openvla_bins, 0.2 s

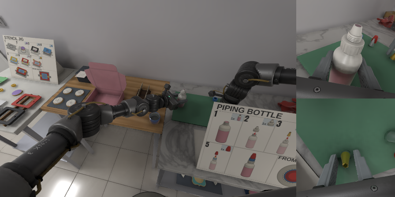R 384 104 682, 0 69 72, 44 -65 62, 31. L 201 -3 727, 87 -13 48, 44 65 -62, 46. Camera 592, 0 -69 -72

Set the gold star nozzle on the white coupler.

128 128 128 128 128 128 35 128 128 128 128 128 128 99
